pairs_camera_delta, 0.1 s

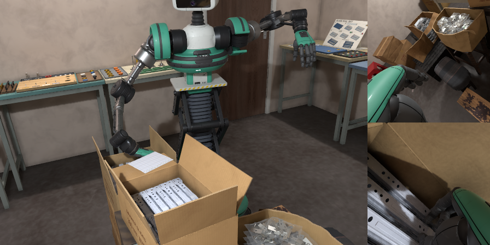R -142 221 1349, 20 95 23, 90 -27 35, 8, tips 15 31 124, 16 63 125, 6 44 74, -10 40 66, -21 39 60. L 532 -280 1394, 5 91 41, -4 -41 91, 96, tips 15 12 123, 21 -106 124, 4 -106 125, -13 -107 122, -28 -104 102. Base. Camera 1483, -5 -92 -40

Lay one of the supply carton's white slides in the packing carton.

R: position x=+0 y=+5 z=+3 rotation rx=+0.0 ry=-0.5 rz=-0.1 grip=+1 thumb thumb_x=+0 thumb_y=-1 thumb_z=+0 index index_x=-1 index_y=+0 index_z=+0 middle middle_x=+0 middle_y=+0 middle_z=+0 ring ring_x=+0 ring_y=+0 ring_z=+0 little little_x=+0 little_y=+0 little_z=+0 | base forward=+0 left=+0 turn_left=+0.0
